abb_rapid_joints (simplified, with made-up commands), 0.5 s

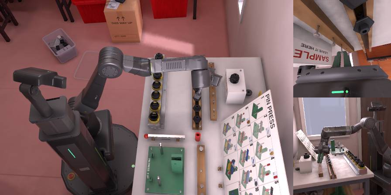R joints 98 42 48 41 70 113, 55 -697 66, 56 -43 -71, 61 79 0, 9. Torso joints 177. Base. Camera -758 -384 1155, 57 1 -82, -13 -99 -11
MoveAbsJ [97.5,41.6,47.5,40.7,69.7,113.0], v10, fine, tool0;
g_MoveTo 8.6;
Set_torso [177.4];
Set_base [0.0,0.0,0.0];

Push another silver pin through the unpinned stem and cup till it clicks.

MoveAbsJ [95.8,40.6,41.2,34.6,82.7,113.3], v100, fine, tool0;
g_MoveTo 0.3;
